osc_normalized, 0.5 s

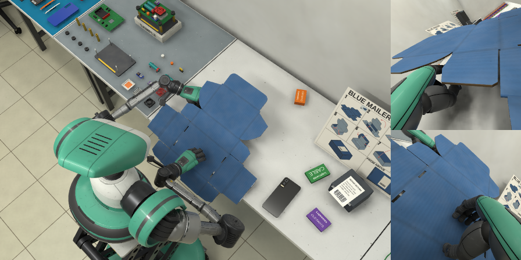R 369 -16 12, 41 0 -91, 91 -1 41, 51, tips 15 14 124, 21 80 125, 4 80 125, -12 80 122, -28 82 109. L 593 134 1, 21 -46 -86, -36 78 -51, 0, tips 33 -78 95, 29 -110 121, 5 -40 64, -10 -37 59, -22 -38 54. Base. Camera -102 -658 1699, 30 38 -87, 70 -72 -7

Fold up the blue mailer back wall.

[0.012, 0.002, -0.021, 0.004, 0.472, -0.003, -0.04, 0.000, -0.006, 0.001, 0.000, 0.000, 0.000, 0.000, 0.000, 0.000, 0.000, 0.000, 0.000, 0.000, 0.000, 0.000, 0.003, -0.003, 0.000, 0.000, 0.000, 0.000, 1.00, 0.000, 0.000, 0.000, 0.000, 0.000, 0.000, 0.000, 0.000, 0.000, 0.000, 0.000, 0.000, 0.000, 0.000, 0.000, 0.000, 0.000, 0.000]
